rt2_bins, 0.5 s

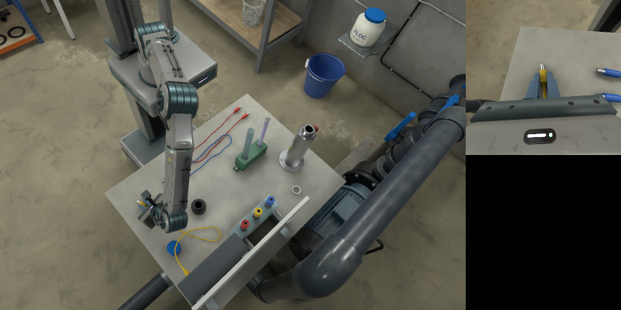R 426 -365 816, -70 -14 -70, -20 98 1, 12. Base. Camera 834 -416 1867, -29 36 -88, 68 73 7

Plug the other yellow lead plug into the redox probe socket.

0 134 132 184 131 92 123 255 128 128 128
